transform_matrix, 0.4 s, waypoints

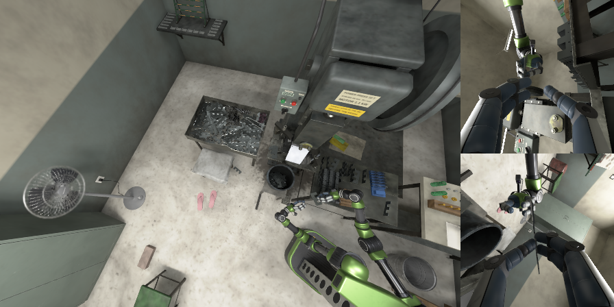R 378 472 842, -75 57 -32, -56 -30 77, 0, tips 0 -9 144, 12 4 145, -12 4 146. L 298 521 738, 74 -43 52, 64 20 -74, 20, tips 0 19 145, 12 -18 147, -12 -18 146. Base. Camera -38 898 2167, 21 27 -94, 61 -79 -9
right matrix: -0.348 -0.557 -0.754 0.378 -0.763 -0.299 0.573 0.472 -0.545 0.775 -0.321 0.842; gripper: 0.000; thumb: 0.000 -0.009 0.144; index: 0.012 0.004 0.145; middle: -0.012 0.004 0.146
left matrix: -0.219 0.641 0.736 0.298 -0.880 0.195 -0.432 0.521 -0.421 -0.743 0.521 0.738; gripper: 0.020; thumb: 0.000 0.019 0.145; index: 0.012 -0.018 0.147; middle: -0.012 -0.018 0.146
base: 0.000 0.000 0.000

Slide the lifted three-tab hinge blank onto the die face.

right matrix: -0.348 -0.557 -0.754 0.378 -0.763 -0.300 0.573 0.472 -0.545 0.775 -0.320 0.842; thumb: 0.000 0.013 0.132; index: 0.012 -0.017 0.133; middle: -0.012 -0.017 0.133
left matrix: -0.268 0.743 0.613 0.331 -0.817 0.162 -0.554 0.508 -0.511 -0.649 0.564 0.813; thumb: 0.000 0.020 0.145; middle: -0.012 -0.018 0.147
